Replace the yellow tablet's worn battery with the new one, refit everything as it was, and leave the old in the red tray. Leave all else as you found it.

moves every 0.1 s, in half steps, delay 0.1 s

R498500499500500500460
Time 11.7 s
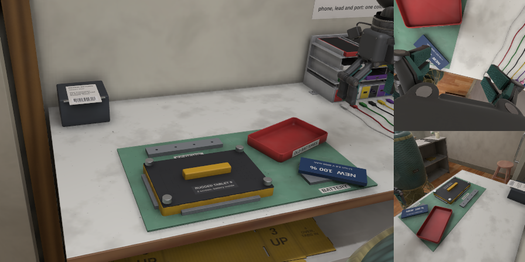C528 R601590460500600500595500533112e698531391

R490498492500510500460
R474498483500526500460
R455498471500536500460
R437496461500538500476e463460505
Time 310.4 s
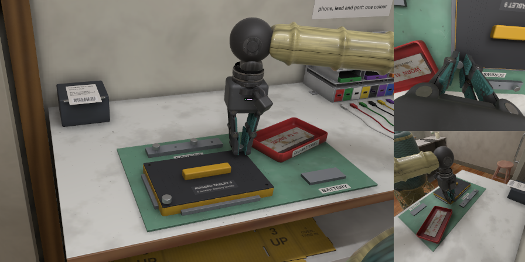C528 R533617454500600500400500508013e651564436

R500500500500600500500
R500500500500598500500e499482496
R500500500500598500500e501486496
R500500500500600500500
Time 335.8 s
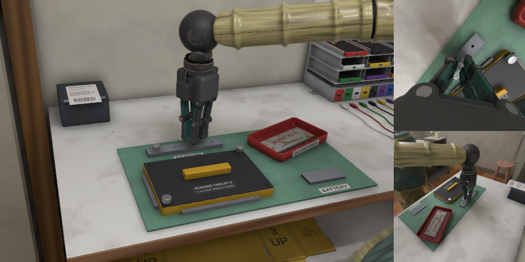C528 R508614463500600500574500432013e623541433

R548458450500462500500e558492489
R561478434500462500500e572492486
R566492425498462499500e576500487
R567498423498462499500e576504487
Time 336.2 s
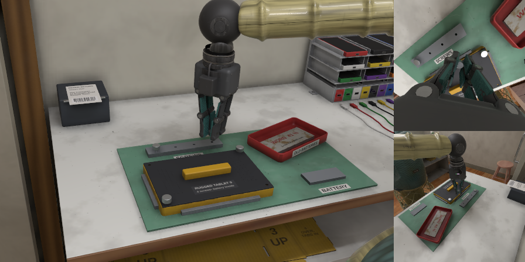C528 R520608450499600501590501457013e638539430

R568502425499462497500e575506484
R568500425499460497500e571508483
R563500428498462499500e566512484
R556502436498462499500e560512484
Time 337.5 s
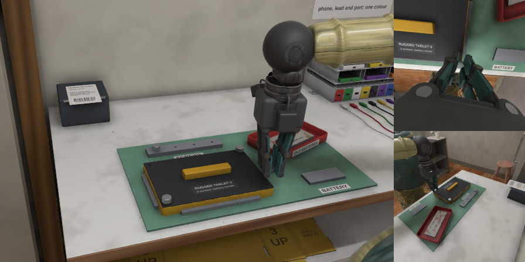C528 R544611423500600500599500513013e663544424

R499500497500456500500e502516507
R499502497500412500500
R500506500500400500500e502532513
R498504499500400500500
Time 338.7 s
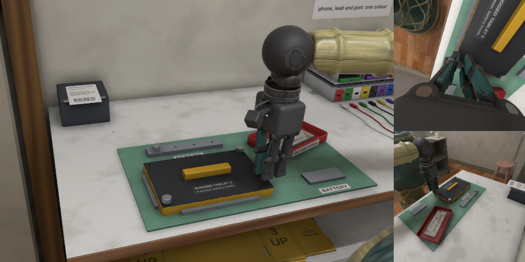C528 R544613423500600500440500580013e663560430

R499502497500398500500
R499504497500398500500e499526508
R498502499500398500500
R500502500500398500500e498528508
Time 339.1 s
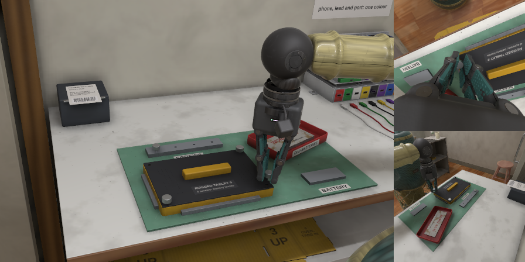C528 R544614423500600500401500514013e662565432

R500502500500398500500
R498504499499398502500e498524506
R499502497500398500500
R499504497500400500500e498522506
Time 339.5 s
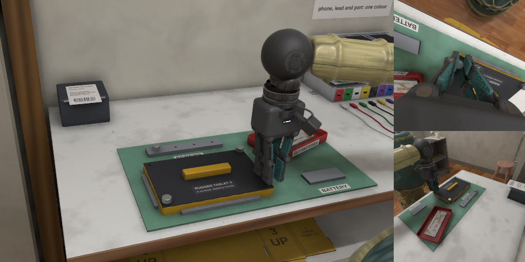C528 R544614423500600500420500440013e662570433

R498504499500398500500e496526507
R498504499500406500500
R500506500500442500500
R501508498500480500500e501516503
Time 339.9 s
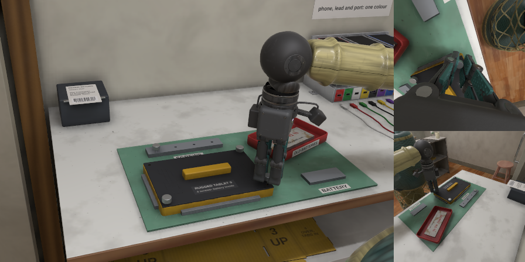C528 R543615423500600500472500404013e661574434

R500512500e501514503
R498512499500500500500
hold
hold
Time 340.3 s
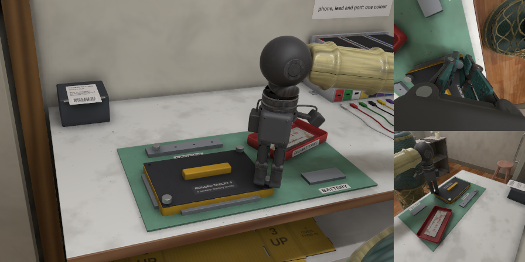C528 R543617423500600500473500404013e661576434

R499504497500542500500
R499504497500584500500e503488497
R499504497500600500500
R499504497500600500500e501484496
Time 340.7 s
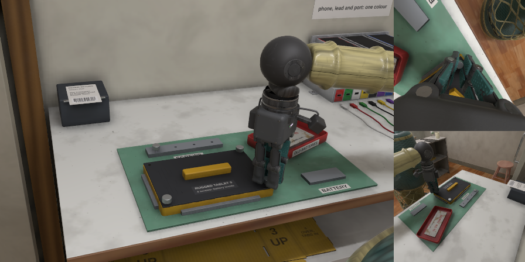C528 R543617423500600500430500429013e662573434

R499504497500600500500
R499504497500600500500e501484496
R499504497500600500500
R498504499498602499500e501484496
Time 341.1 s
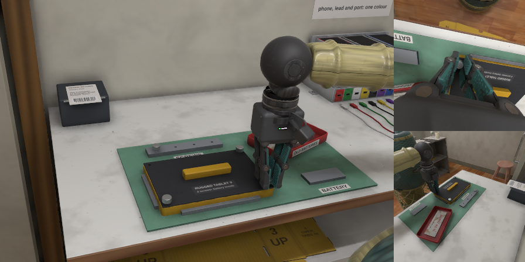C528 R543617423500600500400500496013e663569432

R499504497498602499500
R499504497500600500500e501486496
R499504497500600500500
R498504499498602499500e499482496
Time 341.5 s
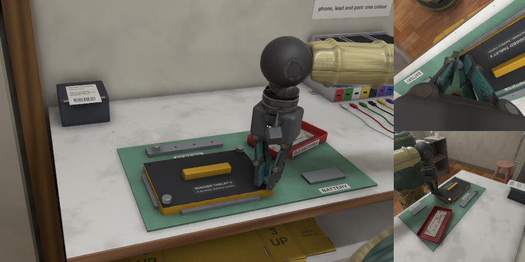C528 R543617423500600500425500566013e663565431

R500504500498604499500
R500504500500606500500e500480494
R501504498500606500500
R500504500500606500500e500480494
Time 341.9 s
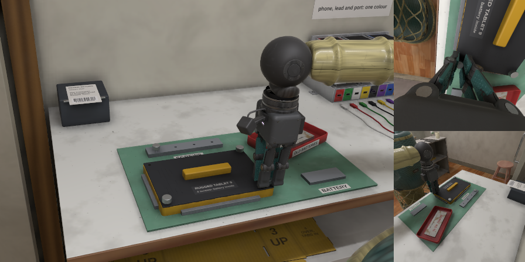C528 R543617423500600500495500600013e663560430

R498504499499606497500
R498504499498606499500e497482495
R500504500500606500500
R500504500500604500500e499476491
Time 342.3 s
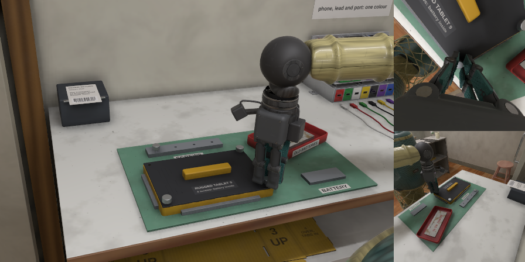C528 R543617423500600500568500573013e663555428

R501502498500604500500e496480492
R500502500500606500500
R500502500500606500500e497472491
R500502500498606499500e496478492
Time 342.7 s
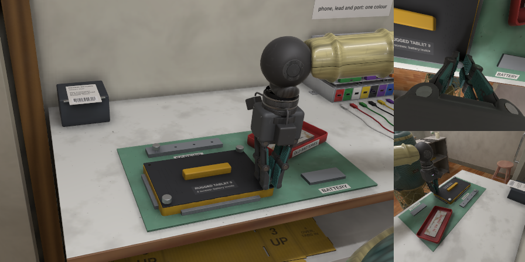C528 R543617423500600500600500502013e663549426

R500502500498604499500e497474491
R500502500500604500500e495472488
R500502500501604498500e495470488
R500502500501590498500
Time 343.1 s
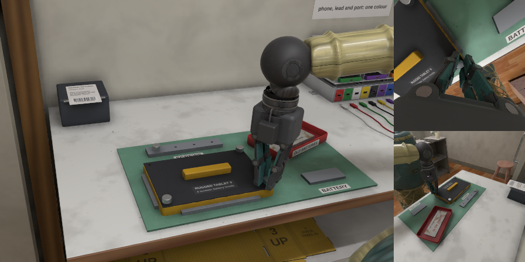C528 R543617423500600500571500430013e662543424

R500502500500550500500
hold
hold
R500502500500500500511
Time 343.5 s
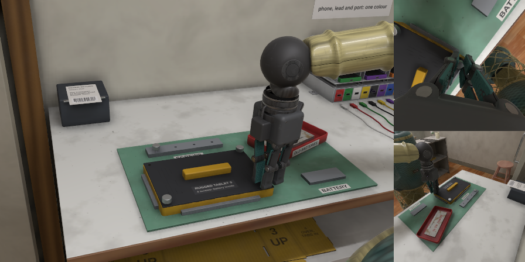C528 R543617423500600500554500416013e662540423

R500502500500492500500e501510504
R500502500500454500500e503522509
R498500499500414500500e503526511
R499500497500398500500e505528512
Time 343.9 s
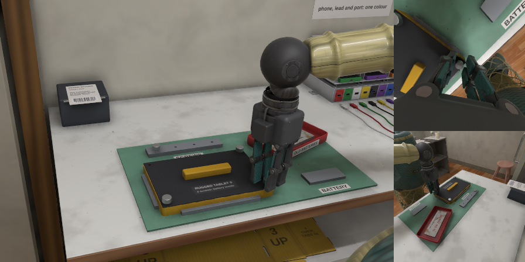C528 R543617423500600500579500438024e662544424

R498498499500398500500e503528511
R500500500500398500500e501528511
R500500500500396500500e501528511
R498500499500396500500e501526511
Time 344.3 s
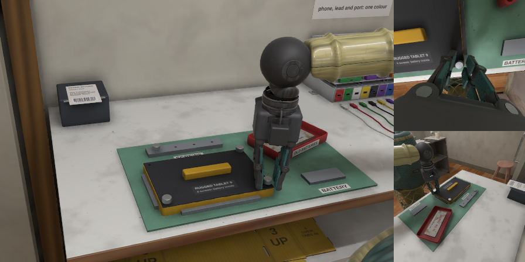C528 R543617423500600500599500513024e663550427

R500500500500396500500e503526509
R500500500500396500500e501526509
R500500500502396501500
R498500499500398500500e501524509
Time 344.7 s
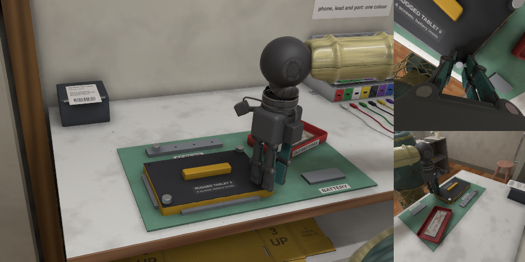C528 R543617423500600500560500580024e663555428

R499498497500398500500
R500500500500396500500e499526508
R500498500500396500500
R498502499500396500500e499524508
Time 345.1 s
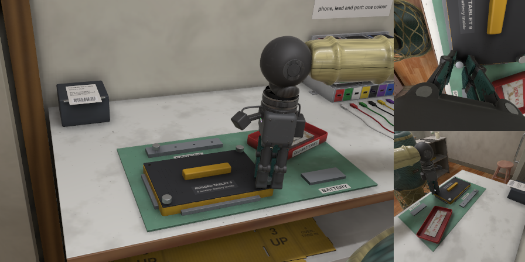C528 R543617423500600500485500599024e663560430

R498500499500396500500e499526508
R500500500500398500500
R500500500500398500500e500522506
R499498497500396500500
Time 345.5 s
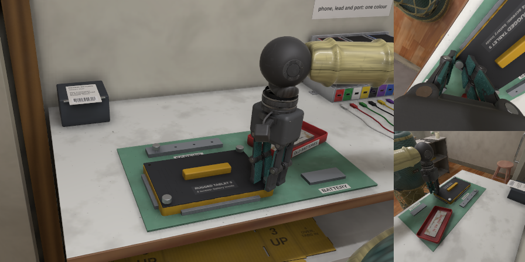C528 R543617423500600500419500558024e663566432

R498500499500396500500e498524508
R498500499499396502500
R500502500500398500500e498522506
R500500500502402501500
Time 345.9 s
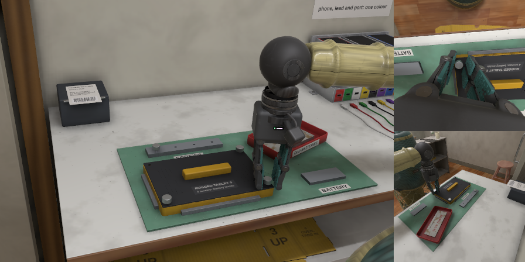C528 R543617423500600500401500483024e662570433

R498500499500402500500e498522506
R501498498500402500500
R501500498500402500500e499518504
R500498500500400500500
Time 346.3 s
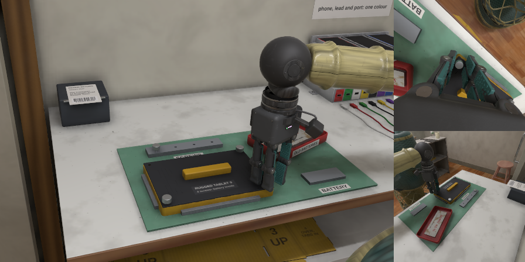C528 R543617423500600500440500420024e662574434

R498500499500420500484e499514504
R498500499500460500500
R500500500500508500500
R501500498500558500500e505492497
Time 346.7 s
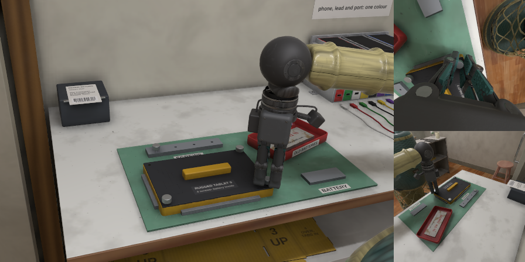C528 R543617423500600500468500405013e661575434

R501498498500588500500
R501498498500598500500e501484496
R501498498500602500500
R500498500500602500500e499482496
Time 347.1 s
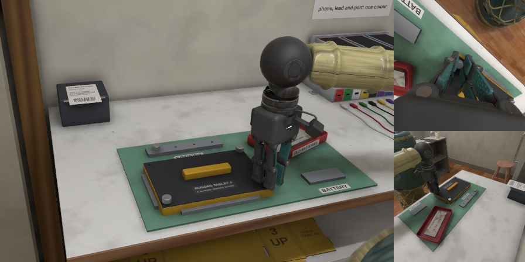C528 R543617423500600500414500449013e662572433

R500500500498600499500
R500500500498600499500e502478494
R499498497501600498500e499484497
R501498498501598498500
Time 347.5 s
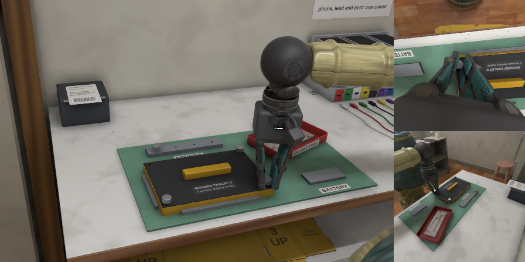C528 R543617423500600500403500524013e663568432

R500500500500598500500e500478494
R500500500500600500500
R498500499500602500500e497478495
R498500499498604499500e499484496
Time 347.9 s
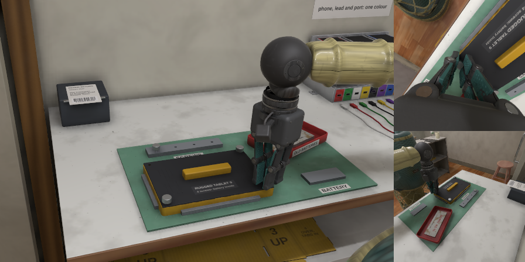C528 R543617423500600500447500585013e663563431

R498500499498604499500e502480494
R500500500500602500500e498478493
R500500500501602498500e502478494
R500500500501604498500
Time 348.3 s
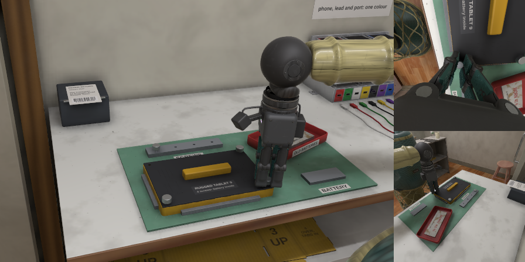C528 R543617423500600500523500597013e663559430

R500500500500604500500e499474491
R500500500500604500500e498480493
R500500500498604499500e498478493
R500500500498604499500e499476491
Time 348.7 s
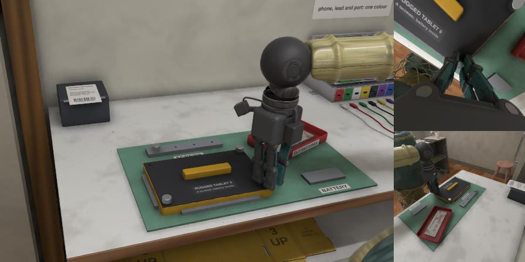C528 R543617423500600500586500551013e663553428

R500500500500604500500e499476491
R500500500500604500500
R500500500500604500500e497472489
R500500500501604498500e497476491
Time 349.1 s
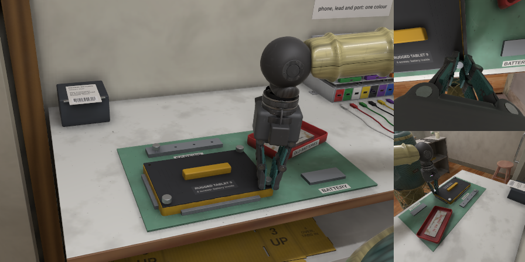C528 R543617423500600500597500474013e663547425

R500500500500604500500
R500500500500604500500e495470488
R500500500499576497500
R500500500498532499500
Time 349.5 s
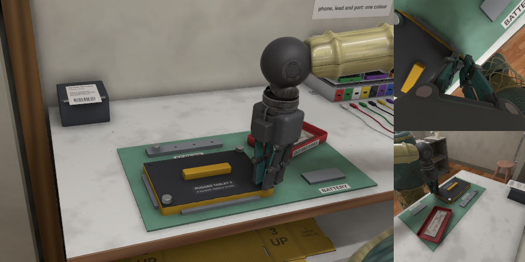C528 R543617423500600500556500417013e662541423

R500500500500506500500
hold
R500500500500500500511
hold
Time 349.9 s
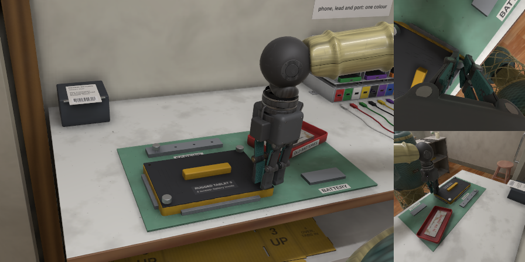C528 R543617423500600500554500416014e662541423

R500500500500498500500
R498498499500470500500e498512506
R498498499500430500500e503524511
R500500500500404500500e505528512
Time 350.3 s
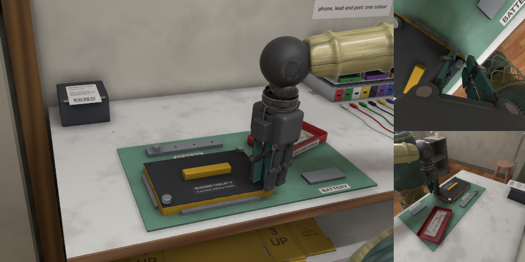C528 R543617423500600500574500432024e662543424

R501500498500398500500e503528511
R499500497500396500500e503528511
R498500499500396500500e503528511
R500500500500396500500
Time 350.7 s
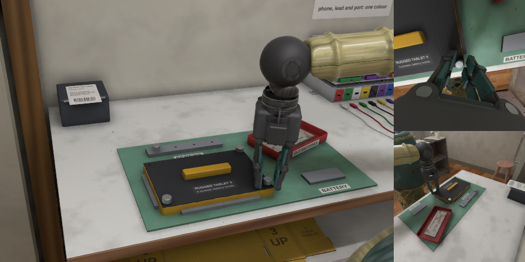C528 R543617423500600500600500505024e663550427

R500500500500398500500e501526509
R498500499500398500500
R500502500500396500500e499528510
R500500500500396500500
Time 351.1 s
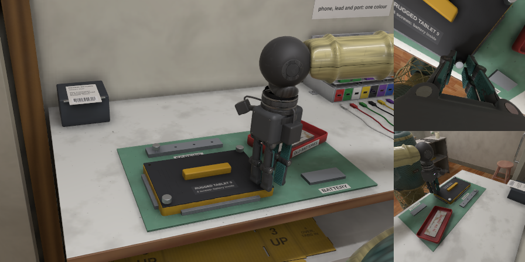C528 R543617423500600500566500575024e663555429

R500500500499396502500e502526507
R498500499500396500500e501528509
R500500500500398500500
R498500499500398500500e502520507
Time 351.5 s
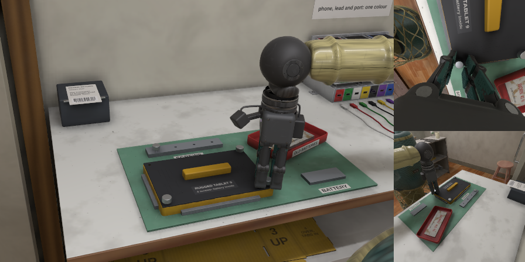C528 R543617423500600500493500600024e663560430

R499498497502396501500e499526508
R500500500500396500500
R500500500500396500500e500522506
R499500497500396500500
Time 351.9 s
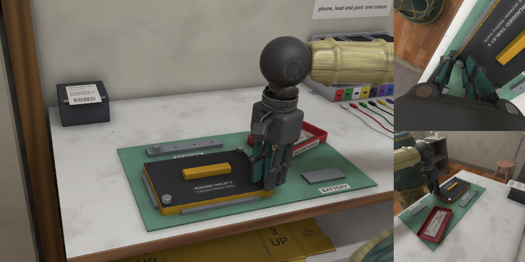C528 R543617423500600500424500564024e663565432

R500502500500398500500e498522506
R498500499500398500500e500524506
R500500500500398500500e498524506
R498498499500398500500
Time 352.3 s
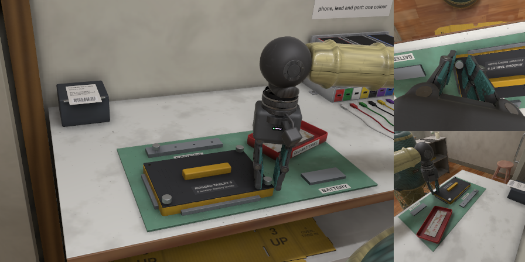C528 R543617423500600500400500491024e662570433

R498500499500400500500e501516504
R500500500500402500500e498524506
R500500500500402500500
R498500499500402500500e501518504
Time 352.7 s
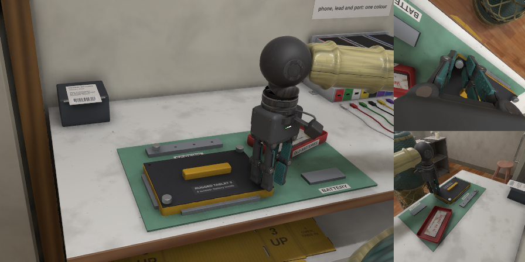C528 R543617423500600500434500425024e662574434

R499500497500408500483
R501502498500442500500
R500500500500486500500e499508502
R501498498500540500500
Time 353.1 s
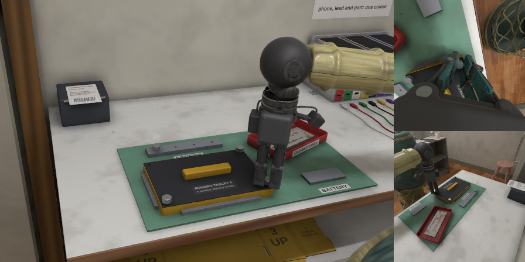C528 R543617423500600500472500404013e661576434

R500498500500582500500e503486497
R500498500500598500500
R498498499500600500500e501482496
R498498499500598500500
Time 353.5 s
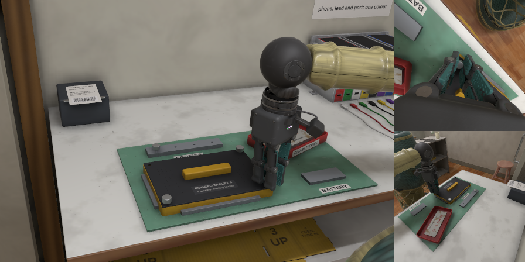C528 R543617423500600500418500443013e662573434

R500498500500598500500e499482496
R500498500500600500500
R500498500500600500500e499482496
R499498497500598500500
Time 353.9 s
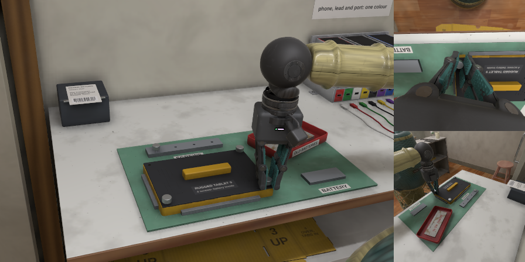C528 R543617423500600500401500516013e663569432

R498498499498598499500e499480496
R498498499498600499500e499482496
R500498500500602500500e502482494
R501498498500602500500
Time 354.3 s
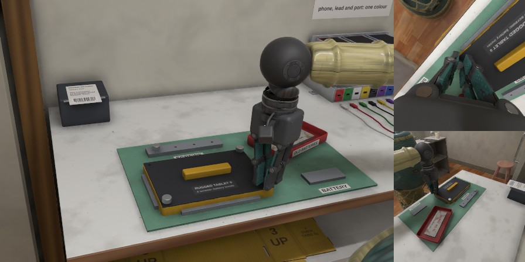C528 R543617423500600500440500580013e663564431

R500498500500602500500e500478494
R500498500500604500500
R500498500500604500500e498478493
R498498499500604500500
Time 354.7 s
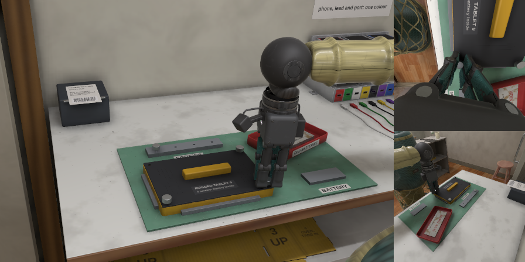C528 R543617423500600500515500599013e663559430

R500498500498604499500e498478493
R500498500498604499500e498480493
R500498500500604500500e496478492
R500498500500604500500
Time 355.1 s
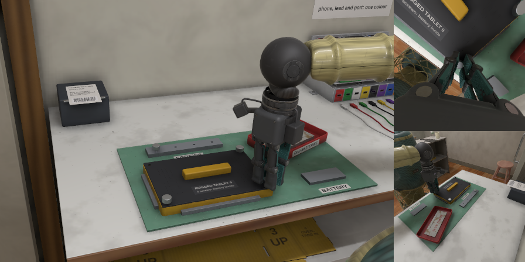C528 R543617423500600500581500558013e663554428

R500498500500604500500e499476491
R500498500500604500500
R500498500500604500500e499472489
R500498500500604500500e497476491
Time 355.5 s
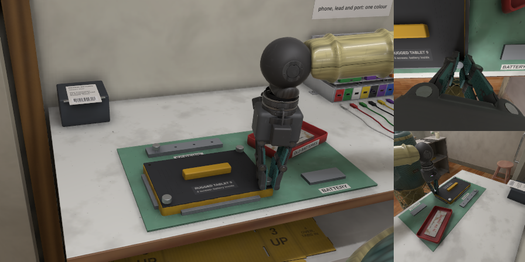C528 R543617423500600500598500482013e663548426

R501498498498602499500
R501498498498602499500e495470488
R501498498501590498500e494478492
R500498500501552498500
